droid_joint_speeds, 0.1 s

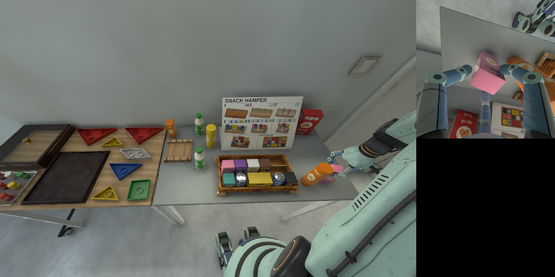R joints 58 28 102 11 44 -134, 249 -424 910, 0 -1 -100, 36 93 0, 57, tips 0 -37 147, 32 18 147, -32 18 146. Torso joints 248. Base. Camera 49 199 1490, 62 -9 -78, -14 -99 0

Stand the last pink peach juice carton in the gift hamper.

[0.00, 0.00, 0.00, 0.00, 0.00, 0.00, 0.64, 0.000, 0.047, -0.001, -0.049, -0.020, -0.001, 0.039, -0.020, -0.001, 0.000, 0.000, 0.000, 0.00]
